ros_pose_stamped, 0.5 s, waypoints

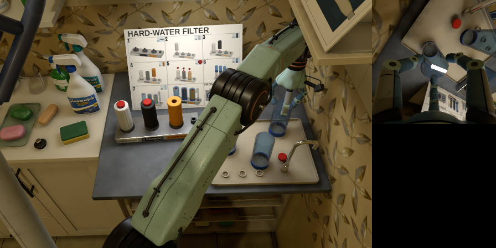R 601 -185 133, -17 -1 -98, -57 82 9, 53, tips 0 -33 146, 31 18 146, -31 18 146. Base. Camera -166 -179 910, 58 27 -77, 37 -93 -4
pose: {position: {x: 0.6010, y: -0.1845, z: 0.1330}, orientation: {x: 0.303, y: -0.949, z: -0.023, w: 0.084}}
gripper: {position: 0.0534}
thumb: {thumb_x: 0.0000, thumb_y: -0.0329, thumb_z: 0.1460}
index: {index_x: 0.0306, index_y: 0.0178, index_z: 0.1461}
middle: {middle_x: -0.0311, middle_y: 0.0178, middle_z: 0.1462}
base: {forward: 0.0000, left: 0.0000, turn_left: 0.000}

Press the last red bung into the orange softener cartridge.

pose: {position: {x: 0.6025, y: -0.1836, z: 0.1323}, orientation: {x: 0.303, y: -0.949, z: -0.023, w: 0.083}}
gripper: {position: 0.0544}
thumb: {thumb_x: 0.0000, thumb_y: -0.0352, thumb_z: 0.1461}
index: {index_x: 0.0327, index_y: 0.0185, index_z: 0.1461}
middle: {middle_x: -0.0333, middle_y: 0.0189, middle_z: 0.1463}
base: {forward: -0.0001, left: 0.0000, turn_left: 0.000}
